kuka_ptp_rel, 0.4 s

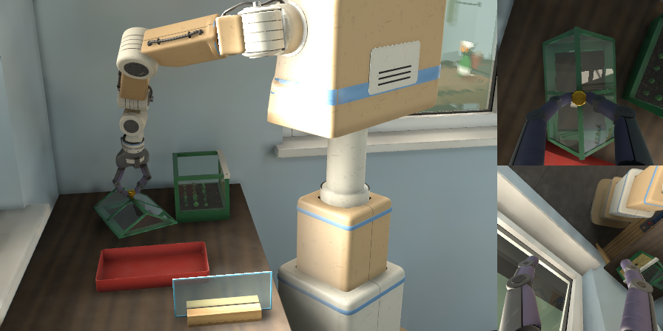R joints -10 135 27 129 -66 39 56, 279 -374 1222, 0 0 -100, -11 99 0, 126, tips 0 -74 146, 0 74 147. L joints 82 31 -129 67 -32 0 -149, 506 334 872, 28 -6 -96, -21 -98 0, 17, tips 0 15 146, 0 -18 146. Torso joints 638. Base. Camera -846 1102 1490, 70 -63 -34, -67 -74 -1

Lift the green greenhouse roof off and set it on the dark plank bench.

L: PTP_REL {A1 -5.37, A2 -3.21, A3 -0.39, A4 -7.54, A5 3.41, A6 1.81, A7 -1.06}
L: GRIP(2.0)
